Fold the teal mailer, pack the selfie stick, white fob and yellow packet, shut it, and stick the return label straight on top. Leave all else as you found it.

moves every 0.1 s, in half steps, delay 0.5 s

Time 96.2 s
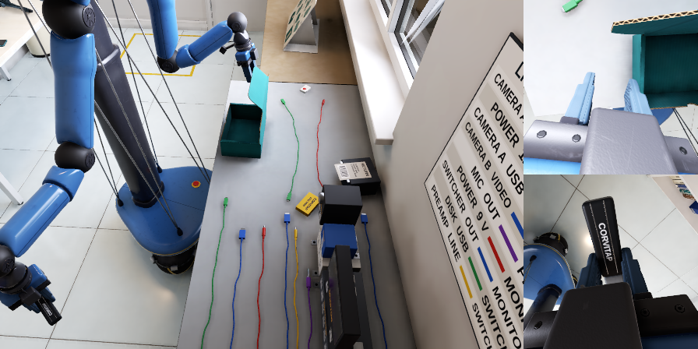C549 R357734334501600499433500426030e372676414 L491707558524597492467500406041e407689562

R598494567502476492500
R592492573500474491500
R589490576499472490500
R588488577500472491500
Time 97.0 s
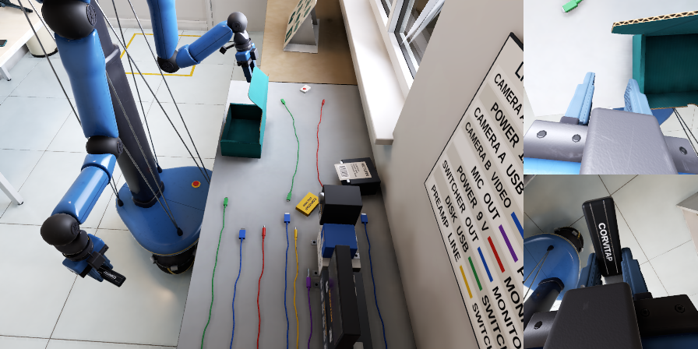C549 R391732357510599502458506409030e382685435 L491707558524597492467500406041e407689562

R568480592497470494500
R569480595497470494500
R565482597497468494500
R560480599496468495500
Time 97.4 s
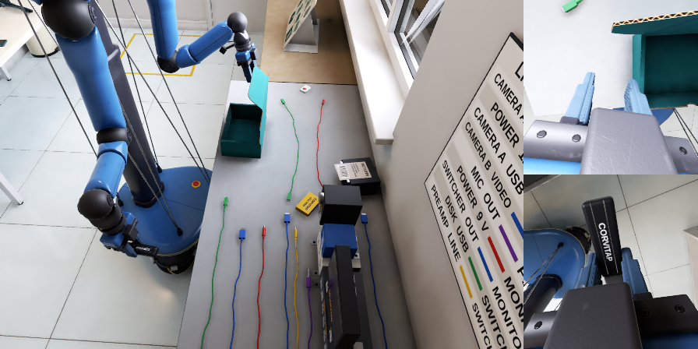C549 R410730374515599503479506402030e384688449 L491707558524597492467500406041e407689562

R554480600496468495500
R554480602496468495500
R550480605496468495500
R547480606495468497500
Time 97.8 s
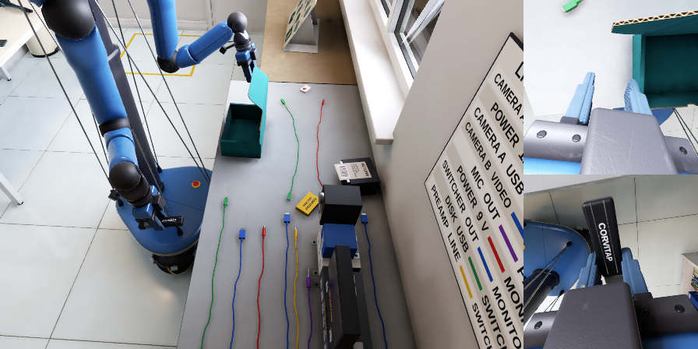C549 R426726394518598503502503400030e381689461 L491707558524597492467500406041e407689562

R543482605495466497500
R542482607494466499500
R541484609494466499500
R540486611496464500500
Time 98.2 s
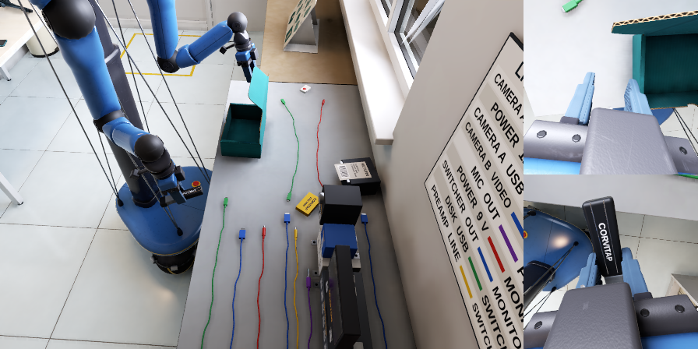C549 R438721417520598504526499403030e373688469 L491707558524597492467500406041e407689562

R538490610495464502500
R537492611494464503500
R537496611494464503500
R537500611494462506500
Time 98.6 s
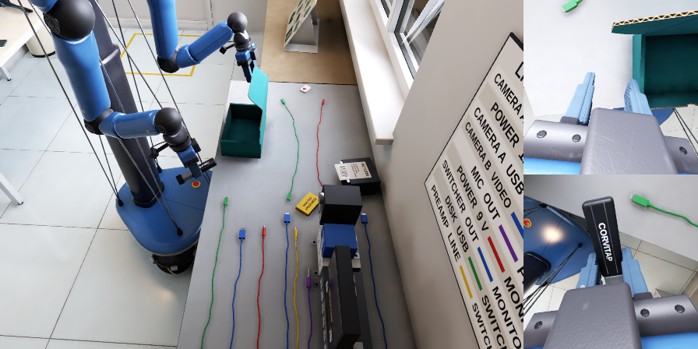C549 R447717440520598504549493413030e366688467 L491707558524597492467500406041e407689562

R537506611493460508500
R540510611493460508500
R543516608495460509500
R545524605496460511500
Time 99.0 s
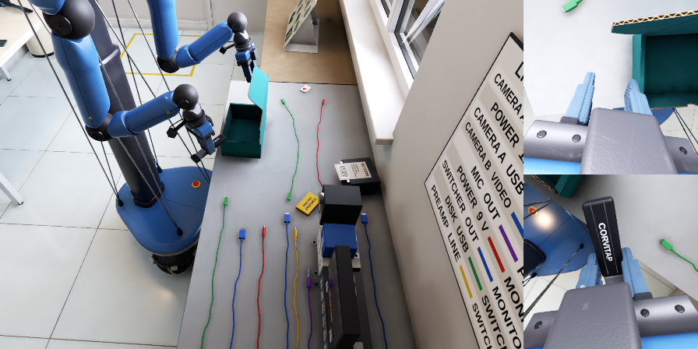C549 R455715464518598503571490430030e371689460 L491707558524597492467500406041e407689562

R548534599496460511500
R548542592496462511500
R537558566498472508500
R521572537500486504500
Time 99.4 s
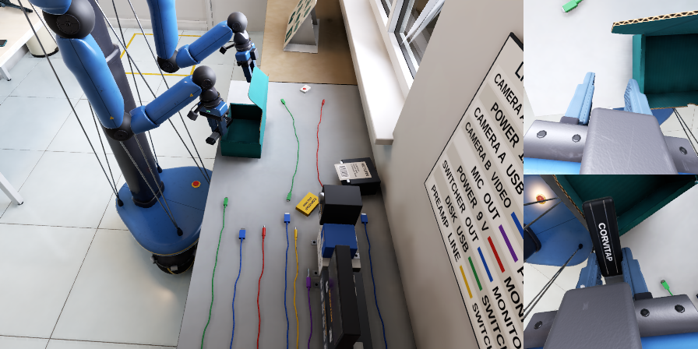C549 R463716488512599502588491454030e387689462 L491707558524597492467500406041e407689562

R508582514
R504580502
R503564499
R503544499500500500514
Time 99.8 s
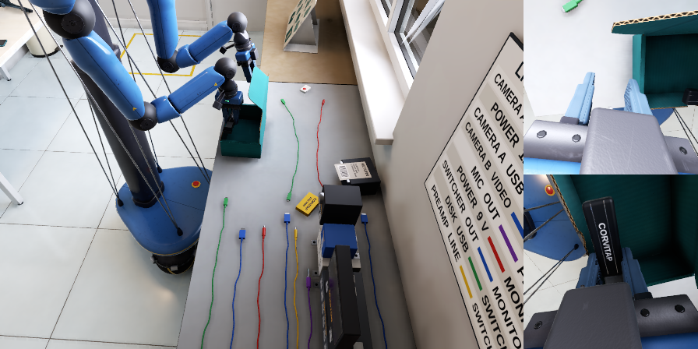C549 R472724510502600500598498483030e403685473 L491707558524597492467500406041e407689562

R501520498
R500504500
hold
hold
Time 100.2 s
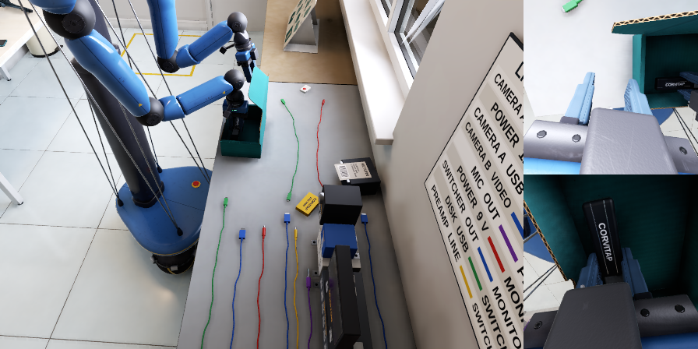C549 R475741515500600500599500489030e406684475 L491707558524597492467500406041e407689562

hold
hold
hold
hold
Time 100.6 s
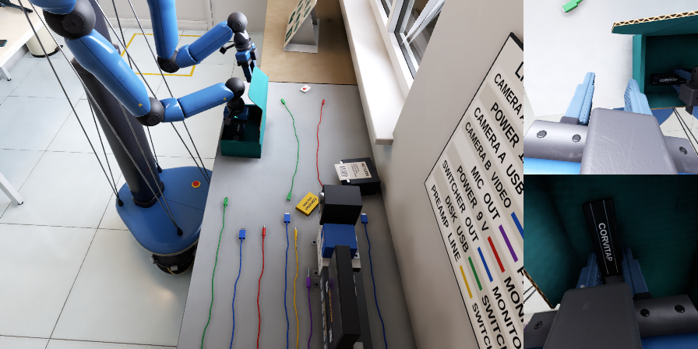C549 R475746514500600500599500489032e406684475 L491707558524597492467500406041e407689562

hold
R499500497
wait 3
R500480500 L515506522500490500500
R500458500 L532514545500480500504
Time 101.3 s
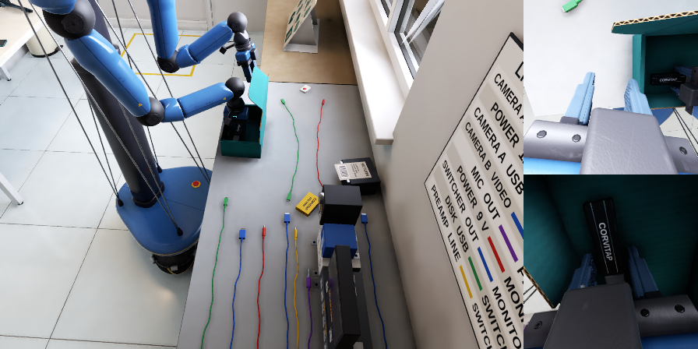C549 R475746514500600500599500489044e406684475 L491707558524597492467500406041e407689562

R500438500 L552522567501468498500
R498422499 L569530579503458499508
R493420485499502497500 L581536576503450499500
R486426467499508497500 L590538570501444498504
R474450440499516497500 L595538556501442498500
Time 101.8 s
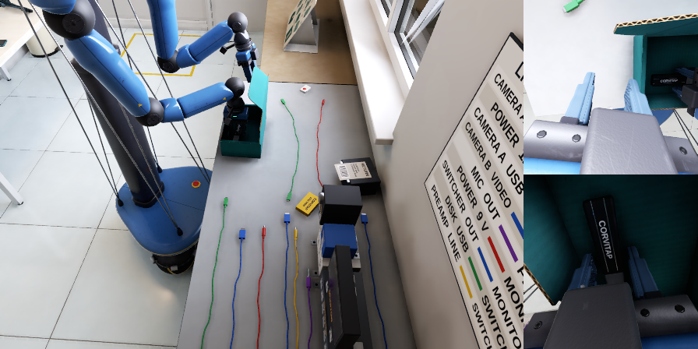C549 R475745514500600500599500489044e406684475 L492707560524597492470500405041e408689562

R464470416499522493500 L600540546501440498504
R459484405499530490500 L601540537501440498500
R461490401498536487500 L603540533501442498504
R465500401499538486500 L602540535500444500500
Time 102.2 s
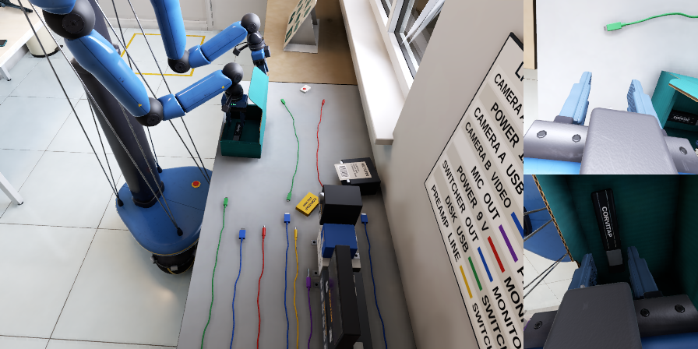C549 R474729513501600500599499488044e405685474 L507714576526597500499501400049e419689563

R470508401499540486500 L596536537498448499500
R471514402498536487500 L579528532499458497500
R476516407497530489500 L556520524501470498500
R479512425498522492500 L530508512500484500500
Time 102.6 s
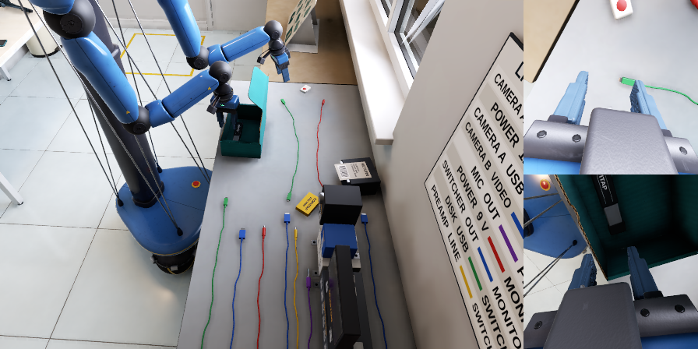C549 R467721497506600499596494472044e395688466 L528723587523597512543501410057e438686566

R486508447498514495500 L510500503500496500503
R492504473499506497500
R498502492
hold
